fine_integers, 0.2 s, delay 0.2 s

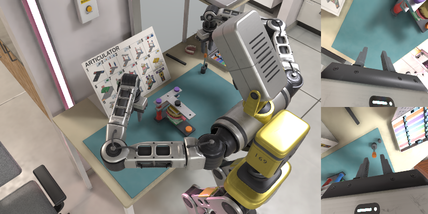R 522 -315 172, 0 -1 -100, -22 -97 1, 33. L 432 237 166, 0 0 -100, -89 -46 0, 40. Base. Camera -203 657 1138, 48 -43 -77, -67 -74 -1
52242,-31539,17221,31162,-3506,-40,3297,43195,23690,16629,26819,-16355,22,4000,0,0,0

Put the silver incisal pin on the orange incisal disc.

52212,-31373,15052,31174,-3442,-22,3297,43193,23689,16629,26818,-16355,23,4000,0,0,-1
